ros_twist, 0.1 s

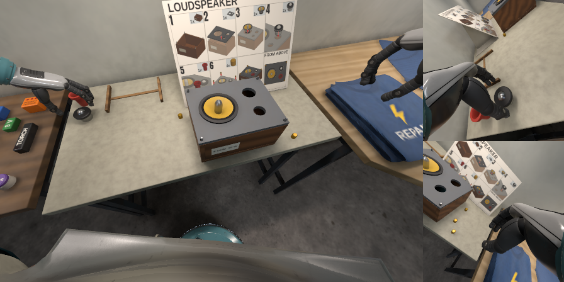R 484 -321 212, 0 0 -100, 94 34 0, 35, tips 15 22 124, 21 71 125, 4 72 126. L 510 475 60, -1 0 -100, -57 82 0, 74, tips 15 -2 125, 21 -91 125, 4 -91 125. Base. Camera 199 5 423, 51 4 -86, 8 -100 0

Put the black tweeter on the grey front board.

right_twist: {linear: {x: 0.000, y: 0.000, z: 0.000}, angular: {x: 0.00, y: 0.00, z: 0.00}}
right_gripper: {position: 0.035}
right_thumb: {thumb_x: 0.000, thumb_y: 0.000, thumb_z: 0.000}
right_index: {index_x: 0.000, index_y: 0.000, index_z: 0.000}
right_middle: {middle_x: 0.000, middle_y: 0.000, middle_z: 0.000}
left_twist: {linear: {x: 0.000, y: 0.000, z: -0.065}, angular: {x: 0.00, y: 0.00, z: 0.00}}
left_gripper: {position: 0.066}
left_thumb: {thumb_x: 0.000, thumb_y: -0.020, thumb_z: 0.000}
left_index: {index_x: 0.000, index_y: 0.026, index_z: 0.000}
left_middle: {middle_x: 0.000, middle_y: 0.026, middle_z: 0.000}
cmd_vel: {linear: {x: 0.000, y: 0.000}, angular: {z: 0.00}}
